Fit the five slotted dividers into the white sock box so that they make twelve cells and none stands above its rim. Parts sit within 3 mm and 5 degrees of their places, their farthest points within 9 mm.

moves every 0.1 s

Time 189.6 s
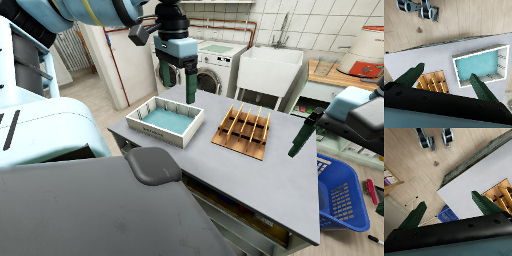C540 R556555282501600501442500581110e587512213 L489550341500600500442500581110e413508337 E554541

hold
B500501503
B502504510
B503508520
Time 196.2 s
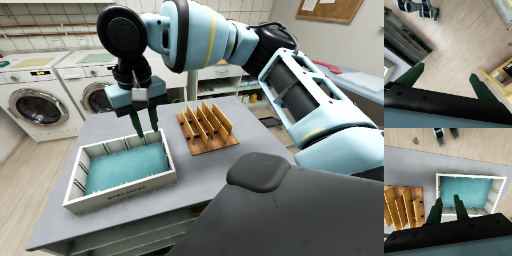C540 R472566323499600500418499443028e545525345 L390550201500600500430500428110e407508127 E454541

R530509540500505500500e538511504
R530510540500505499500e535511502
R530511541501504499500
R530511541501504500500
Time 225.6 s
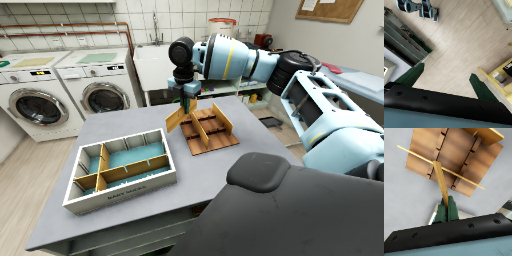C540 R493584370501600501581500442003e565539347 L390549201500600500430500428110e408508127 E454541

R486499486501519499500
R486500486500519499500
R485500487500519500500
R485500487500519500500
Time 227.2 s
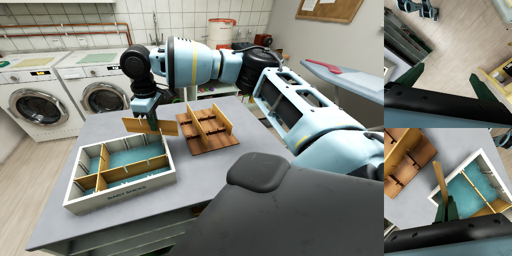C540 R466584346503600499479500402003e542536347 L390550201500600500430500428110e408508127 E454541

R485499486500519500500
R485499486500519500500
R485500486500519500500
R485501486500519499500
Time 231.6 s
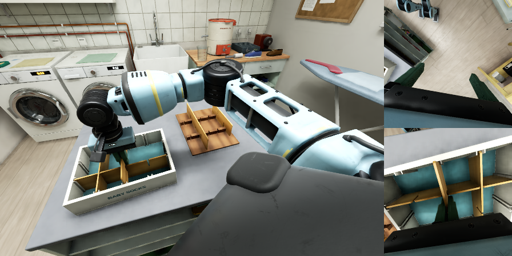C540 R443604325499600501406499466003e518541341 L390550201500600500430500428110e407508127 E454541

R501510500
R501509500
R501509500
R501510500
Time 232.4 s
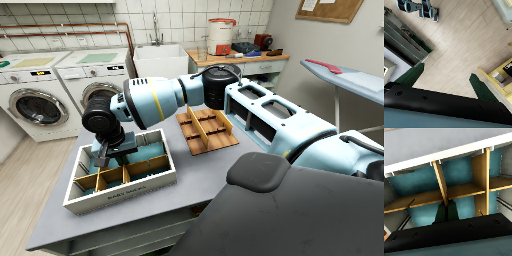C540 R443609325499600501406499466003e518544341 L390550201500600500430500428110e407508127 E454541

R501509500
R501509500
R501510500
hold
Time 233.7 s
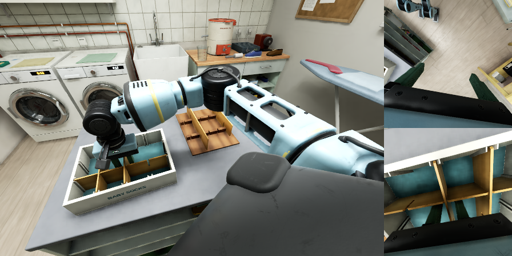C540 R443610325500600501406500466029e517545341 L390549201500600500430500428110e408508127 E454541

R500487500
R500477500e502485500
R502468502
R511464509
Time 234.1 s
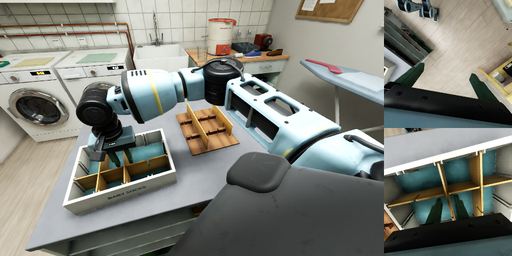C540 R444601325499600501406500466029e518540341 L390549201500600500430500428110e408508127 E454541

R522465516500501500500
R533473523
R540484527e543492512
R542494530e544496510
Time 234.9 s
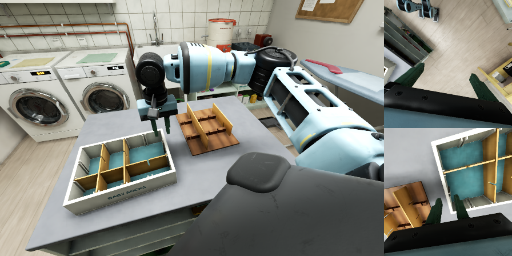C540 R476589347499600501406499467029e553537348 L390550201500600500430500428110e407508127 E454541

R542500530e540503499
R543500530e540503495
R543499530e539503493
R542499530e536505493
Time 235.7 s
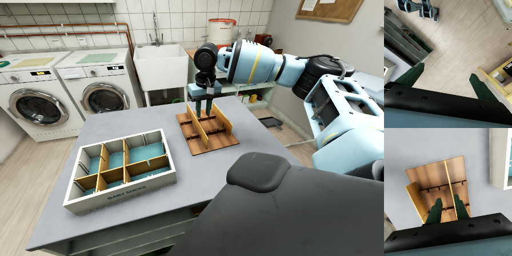C540 R513588372499600501405500469029e584540342 L390550201500600500430500428110e407508127 E454541

R542503530
R539505528501501499500
R535507525
R528510520
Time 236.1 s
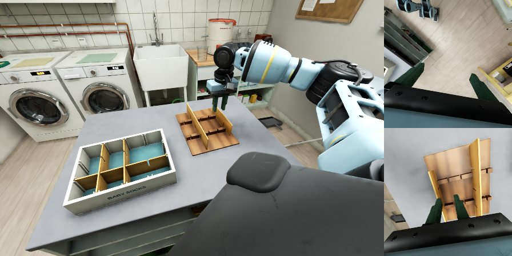C540 R531590384500600501405500470029e592543338 L390550201500600500430500428110e407508127 E454541

R521512514
R512512508
R505510504
R501506501
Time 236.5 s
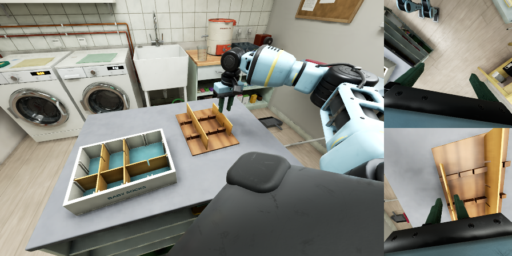C540 R537595388500600501405501470029e594544337 L390550201500600500430500428110e407508127 E454541

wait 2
R500500500
hold
R499502500
R498506500499500500500
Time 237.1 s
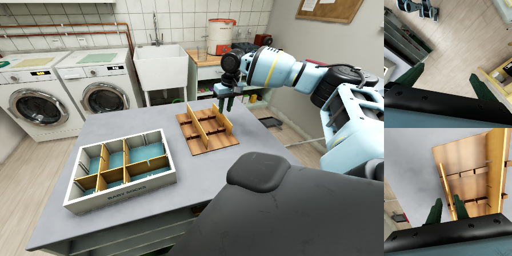C540 R537596389500600502405501470029e594545337 L390550201500600500430500428110e407508127 E454541

R498513501
R499521501
R500524500
R500523500
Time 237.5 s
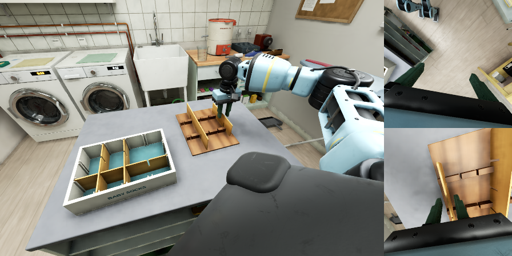C540 R536604389500600501405500470029e593546338 L390550201500600500430500428110e407508127 E454541

R500518499
R500513499
R500507500500500501500
hold
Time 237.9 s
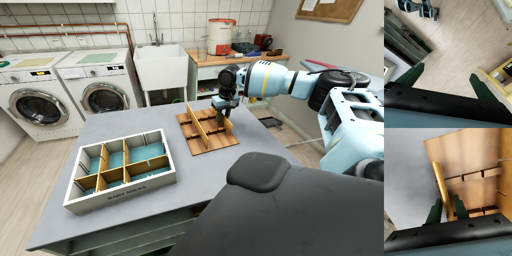C540 R536610389500600501405500470029e593547338 L390550201500600500430500428110e407508127 E454541

hold
R500500500
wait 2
R500500500500500500471
hold
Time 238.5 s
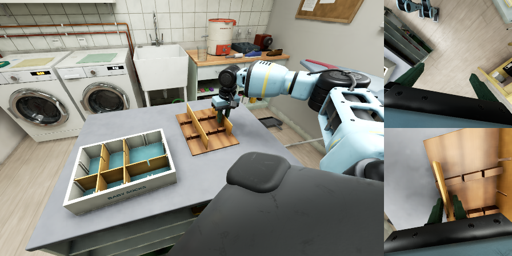C540 R536610389500600501405500470016e593547338 L390550201500600500430500428110e407508127 E454541

hold
hold
R500499500
R500494500
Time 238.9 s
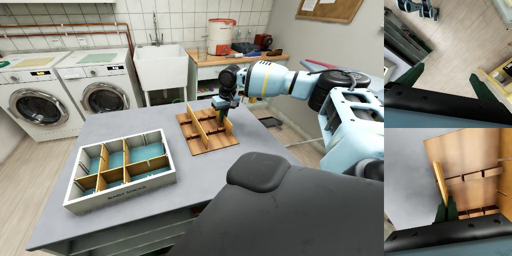C540 R536610389500600501405500470003e593547338 L390550201500600500430500428110e407508127 E454541

R500486500
R500475500
R497466498e500491501
R488461491e496490503
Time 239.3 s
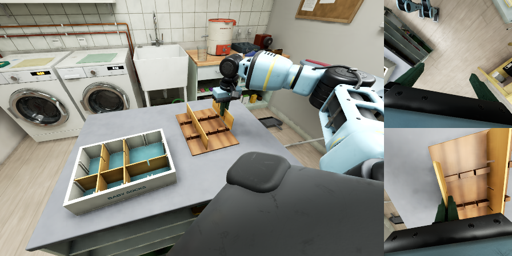C540 R535598388499600501405500470003e593545338 L390550201500600500430500428110e407508127 E454541

R477462482499499499500e491491506
R468471474e486492507
R461480470e483492507
R459489468499500500500e479492508
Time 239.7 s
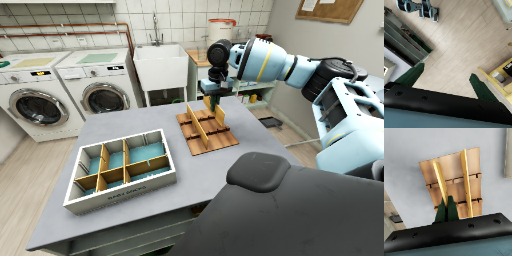C540 R520587377500600500405500469003e588541340 L390550201500600500430500428110e407508127 E454541

R458494467498499500500
R458496467
R458499466
R458500466499500500500
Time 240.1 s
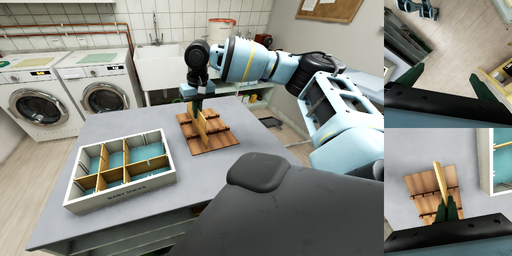C540 R502585362501600499405500468003e577539344 L390549201500600500430500428110e408508127 E454541

R458500466498499500500e464493508
R457500467e464490506
R457500467499500500500
R458500466
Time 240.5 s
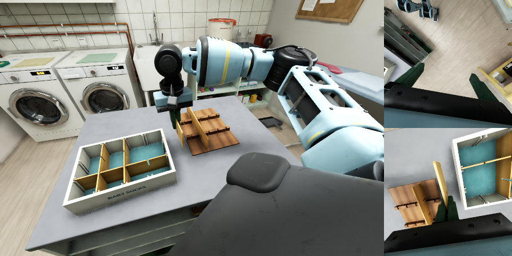C540 R483585348501600497405500467003e561535347 L390550201500600500430500428110e408508127 E454541

R458501467499499500500
R461503469
R464505471499500500500e463497497
R470505476499500500500e469497496
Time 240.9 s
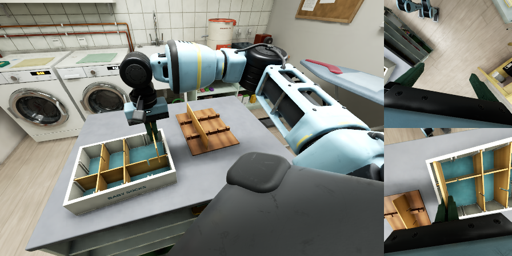C540 R467587335502600496406500467003e543535347 L390550201500600500430500428110e408508127 E454541

R477507482e475500497
R486509489e486502498
R492508494
R497505498
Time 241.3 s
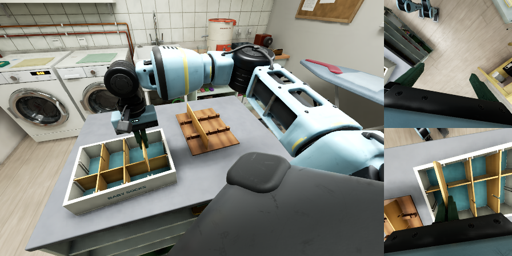C540 R461590330502600495406500466003e535535346 L390549201500600500430500428110e408508127 E454541

hold
hold
hold
R500504500
R500507500
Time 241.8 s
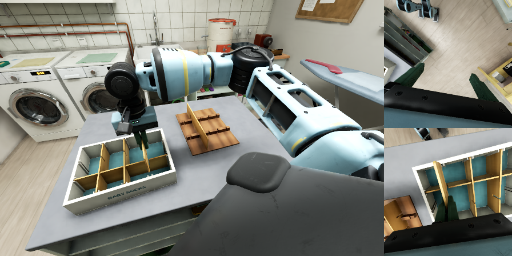C540 R461591331502600495406500466003e535535346 L390549201500600500430500428110e408508127 E454541

R500509500499500501500
R500508500
R499508501500500500500
R499508502
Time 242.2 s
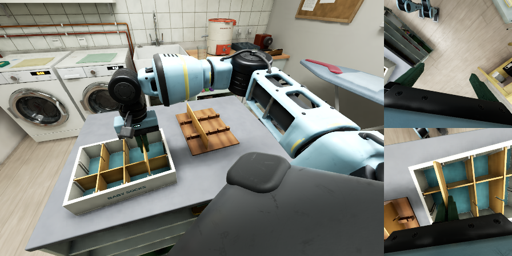C540 R461595331501600495406499466003e535537346 L390549201500600500430500428110e407508127 E454541

R499508501
R500508500501500501500
R501510499503500501500
R501513499504500501500
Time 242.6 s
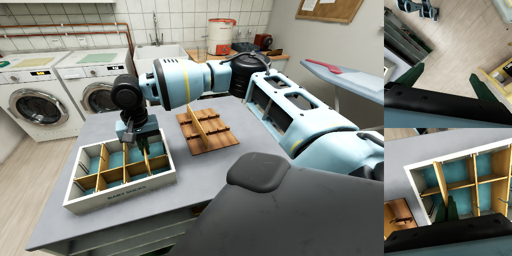C540 R460598331500600497406499466003e535539346 L390549201500600500430500428110e407508127 E454541

R501514499504500501500
R500512499
R500507500
R500502500
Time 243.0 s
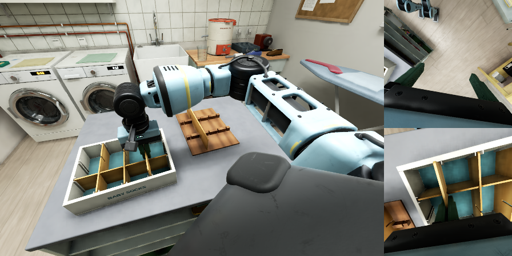C540 R461602331499600500406499466003e535541347 L390550201500600500430500428110e408508127 E454541

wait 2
R500501500501500500500
hold
R500503501501500500500
R500505501
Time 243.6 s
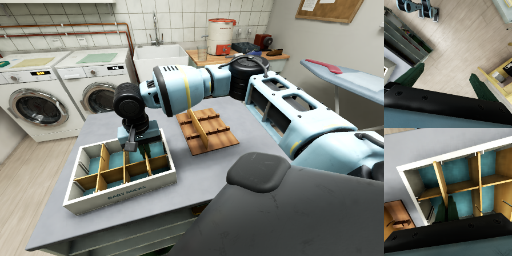C540 R461602331499600501406500466003e535541347 L390550201500600500430500428110e407508127 E454541

R500507500
R500507500
R500508500
R500508500
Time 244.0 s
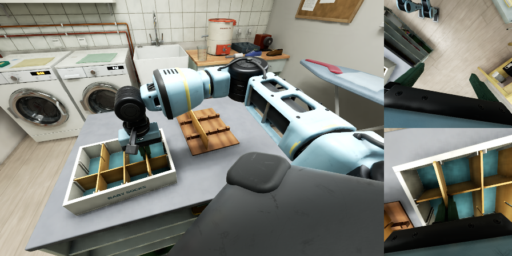C540 R461605331499600501406500466003e535542347 L390550201500600500430500428110e408508127 E454541

R500507500
R500507500
R500507500
R500507501
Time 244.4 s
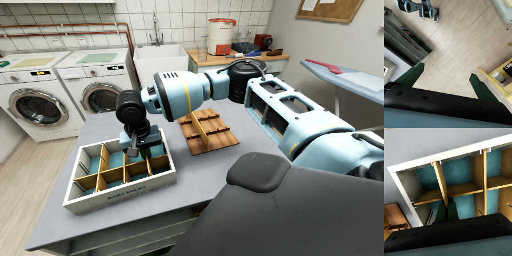C540 R461607331499600501406500466003e535543347 L390549201500600500430500428110e408508127 E454541

R500507501
R500507500
R500508500e500500500
R500508501
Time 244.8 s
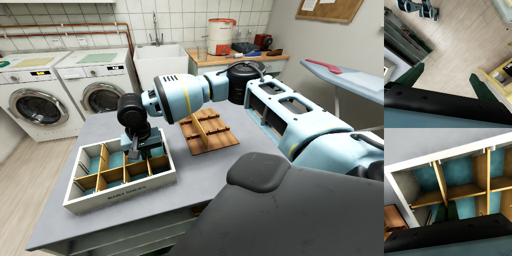C540 R461609331499600501406500466003e535544347 L390549201500600500430500428110e407508127 E454541

R500506501
hold
hold
R500502500500500500526
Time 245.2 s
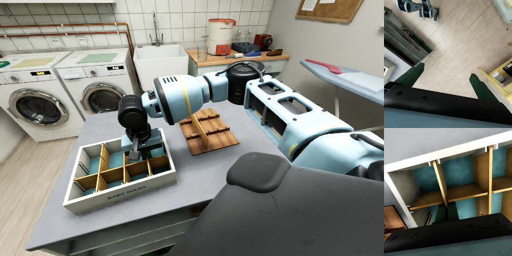C540 R460610331499600501406500466003e534544347 L390550201500600500430500428110e407508127 E454541

R500501500
R500500500
R500497500
R500493500
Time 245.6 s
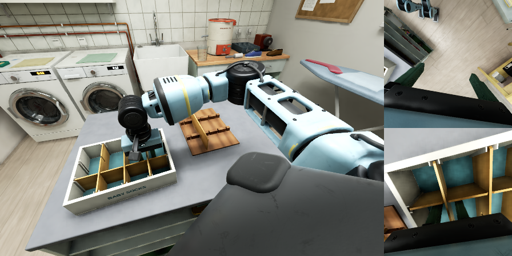C540 R461610331499600501406500466029e535544347 L390550201500600500430500428110e408508127 E454541

R500487500
R500478501
R502469503
R509464510
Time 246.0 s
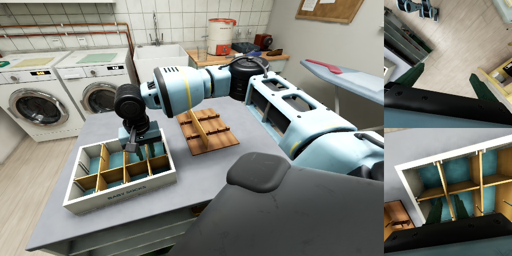C540 R461601331499600501406500467029e536540347 L390550201500600500430500428110e408508127 E454541

R518464518e521483502
R526473527500501500500e531487503
R532484534e534495502
R534493537e537501502
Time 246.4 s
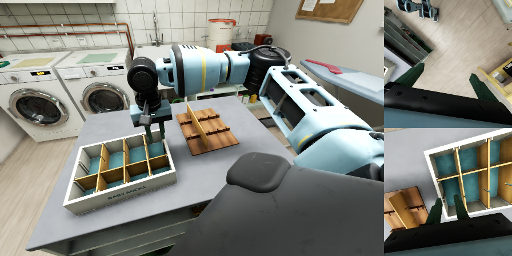C540 R471589342499600501406499467029e548535348 L390550201500600500430500428110e407508127 E454541

R535498538e535502500
R535500538501501500500
R535501537
R534501537
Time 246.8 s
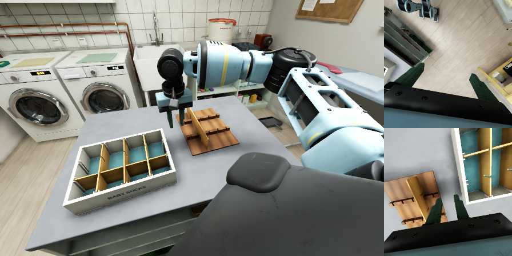C540 R487589358499600501405499468029e563537347 L390550201500600500430500428110e407508127 E454541

R534503537
R532505535
R528508531
R522511524500501500500e513502498
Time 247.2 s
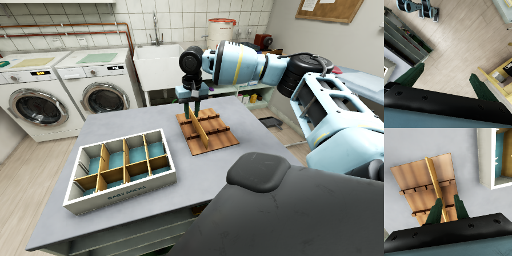C540 R501591373499600501405499468029e573540346 L390550201500600500430500428110e407508127 E454541

R516512517
R510511510
R504510505
R501506502
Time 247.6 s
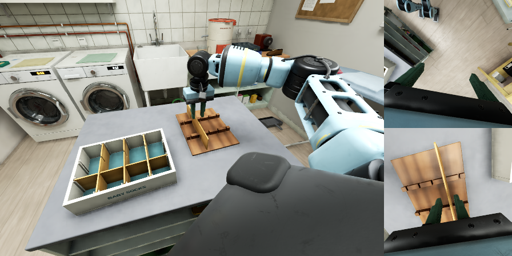C540 R506596378499600501405499469029e576541345 L390549201500600500430500428110e408508127 E454541

R500502500
hold
hold
hold
hold
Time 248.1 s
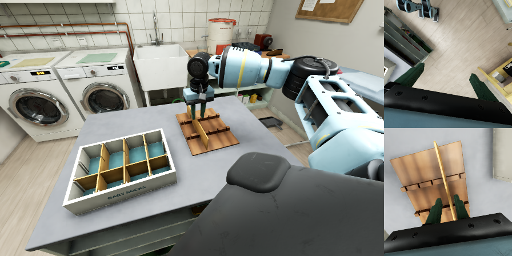C540 R506596378499600501405499469029e576541345 L390549201500600500430500428110e408508127 E454541

R499504500
R499509500500500499500
R499517499
R500522499
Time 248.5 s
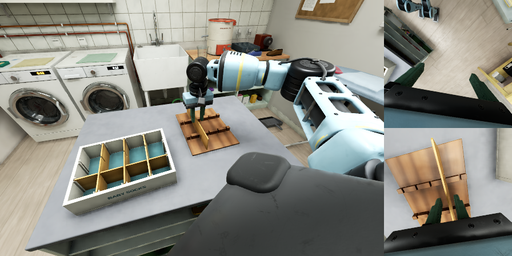C540 R506602378500600501405500469029e575542345 L390549201500600500430500428110e408508127 E454541

R500523500
R500520500
R500515500
R500510500
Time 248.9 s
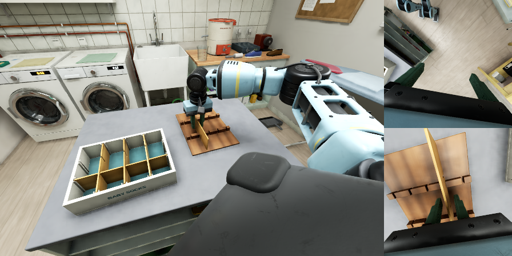C540 R506609378500600501405500469029e575545345 L390549201500600500430500428110e408508127 E454541

hold
hold
hold
R500500500500500500471
hold
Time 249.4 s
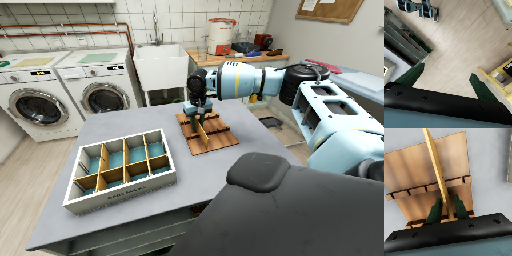C540 R506610378500600501405500469022e574545345 L390549201500600500430500428110e408508127 E454541

hold
hold
hold
hold
R500497500
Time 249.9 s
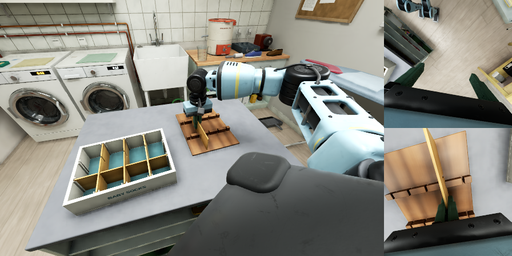C540 R506610378500600501405500469003e574545345 L390549201500600500430500428110e408508127 E454541

R500491500
R500481500
R500471500e500489500
R495464496500496500500e498485500
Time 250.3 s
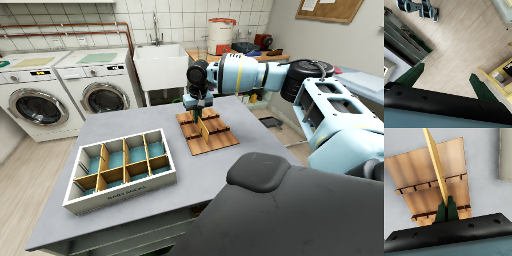C540 R505600378500600501405500468003e575543345 L390549201500600500430500428110e408508127 E454541

R486463490500490500500
R479469486499485500500
R476478485499483499500
R475486484499482499500
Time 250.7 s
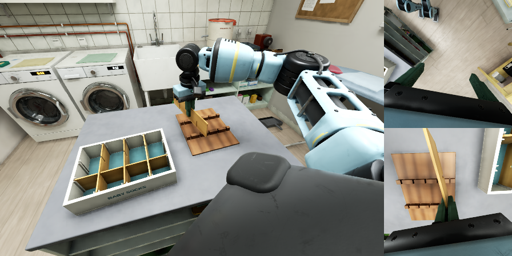C540 R496588372500600501415500448003e569538346 L390550201500600500430500428110e408508127 E454541

R475491483499481500500
R476494483500481500500
R476495484500482500500
R475496484500482500500
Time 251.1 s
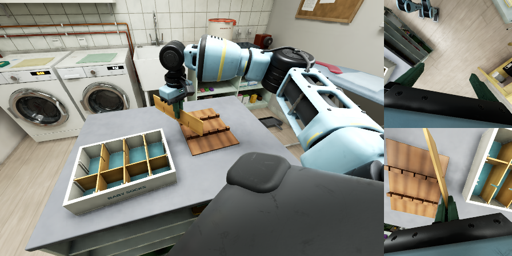C540 R486585365500600500433500426003e561537347 L390550201500600500430500428110e408508127 E454541

R475497484499482500500e477494500
R476498483499482500500
R476499483500482500500
R475500483500482500500
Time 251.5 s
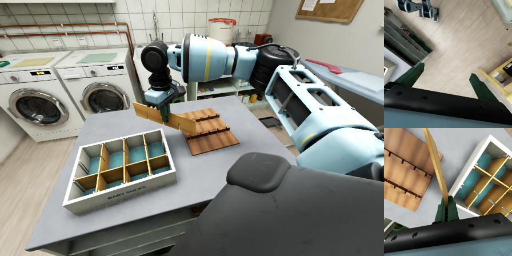C540 R475585357501600500456500410003e551535348 L390549201500600500430500428110e408508127 E454541

R475500484500482500500
R476500484500482500500
R476500484500482500500
R475500484500481500500e474496496
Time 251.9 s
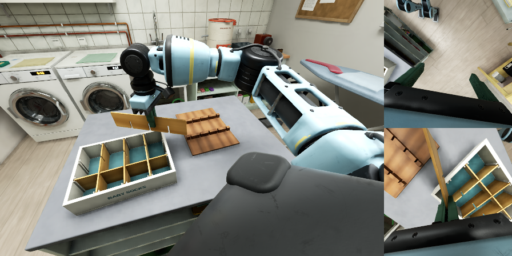C540 R464585351502600500482500402003e541535347 L390549201500600500430500428110e408508127 E454541

R475501484500482499500
R475501483500482499500
R476503483500482500500
R477503484500483500500
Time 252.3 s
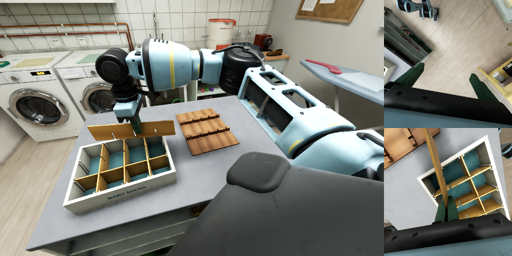C540 R453586344503600501510501400003e529535344 L390550201500600500430500428110e408508127 E454541

R478504486500484500500
R481505487500485500500
R484505489500488500500
R489506493500492500500e488498495
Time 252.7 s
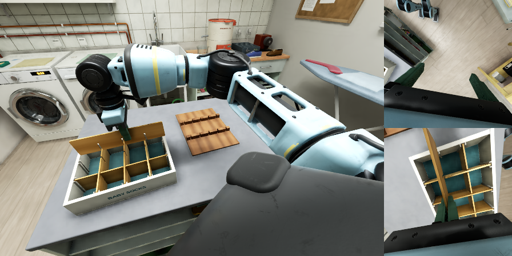C540 R445588339503600501530500404003e520536342 L390550201500600500430500428110e407508127 E454541

R493507496500495500500e493500497
R497506498500497501500
hold
hold
